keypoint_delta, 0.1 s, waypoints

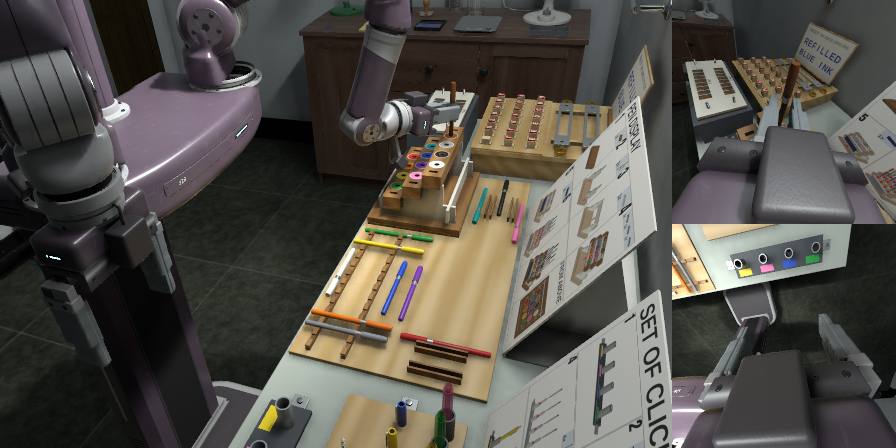R -234 365 401, 0 100 0, -35 0 -94, 94. L 198 464 1070, 82 18 54, 55 -1 -84, 19. Base. Camera 1459, -4 56 83, 100 8 0

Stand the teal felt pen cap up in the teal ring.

R500500500499500500499500500 L500499499499504500499503500 B500500500
